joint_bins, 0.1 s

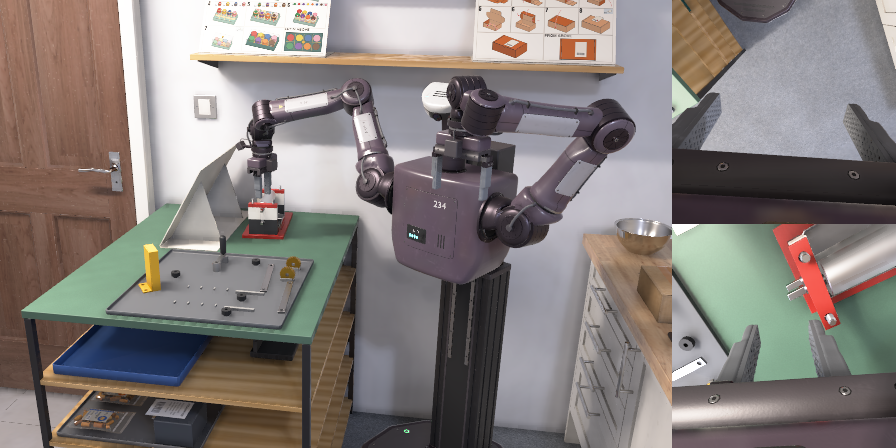R joints 27 147 -61 94 -68 47 -48, 126 -664 171, -1 0 -100, -95 -32 1, 43. L joints 8 147 29 111 82 115 -63, 259 164 384, 0 0 -100, 0 100 0, 110. Torso joints 631. Base. Camera 1447 940 779, -68 -66 -33, -70 72 2

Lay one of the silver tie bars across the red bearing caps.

132 128 136 139 128 124 116 79 128 128 129 127 125 128 126 255 127 128 128 128
